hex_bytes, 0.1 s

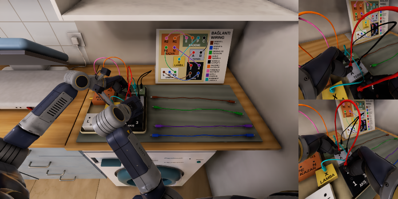R -98 467 374, -33 83 45, 76 -4 65, 0, tips 16 37 124, 16 58 125, 7 45 63, -10 44 56, -22 42 50. L -100 464 457, 60 80 -10, -18 1 -98, 1, tips 15 -36 124, 16 -58 125, 6 -45 63, -10 -43 56, -22 -42 51. Base. Head 0 48. Camera 1454, 0 75 67, 100 0 0

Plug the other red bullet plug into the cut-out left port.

7F88018097EC7C57F1FFF8008008007FF811803800800800800800800800800800800800800800800800FFF8008008008017E880C800800800800800800800800800800800800800800
